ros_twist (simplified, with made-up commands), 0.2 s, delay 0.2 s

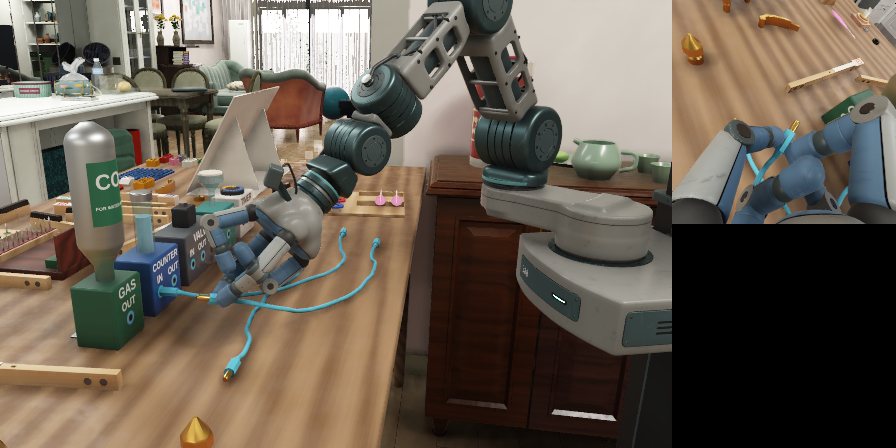R 651 132 83, 69 34 -64, 23 -94 -25, 9, tips 0 -13 158, 21 0 125, 0 15 159, 23 0 99. Base. Camera 616 820 380, -14 -95 -29, -99 15 0

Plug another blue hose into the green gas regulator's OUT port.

twist: {linear: {x: 0.081, y: -0.047, z: -0.044}, angular: {x: 0.17, y: 0.12, z: -0.66}}
gripper: {position: 0.000}
thumb: {thumb_x: 0.000, thumb_y: 0.000, thumb_z: 0.000}
index: {index_x: 0.000, index_y: 0.000, index_z: 0.000}
middle: {middle_x: 0.000, middle_y: 0.000, middle_z: 0.000}
ring: {ring_x: 0.000, ring_y: 0.000, ring_z: 0.000}
cmd_vel: {linear: {x: 0.000, y: 0.000}, angular: {z: 0.00}}
